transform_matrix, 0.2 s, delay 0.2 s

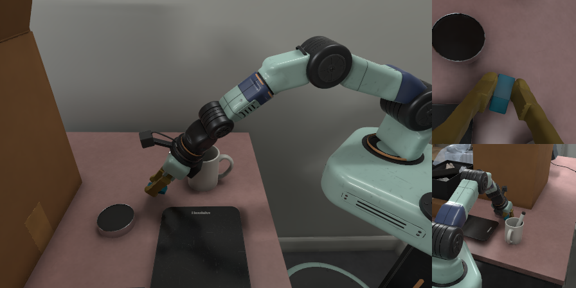R 422 361 54, 50 33 -80, 57 -82 3, 19. Camera 26 606 464, 55 -62 -55, -74 -68 3
matrix: 0.648 0.575 0.500 0.422 0.474 -0.818 0.326 0.361 0.596 0.025 -0.803 0.054; gripper: 0.019

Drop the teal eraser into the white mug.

matrix: 0.632 0.381 0.675 0.406 0.349 -0.917 0.192 0.308 0.692 0.114 -0.713 0.138; gripper: 0.000
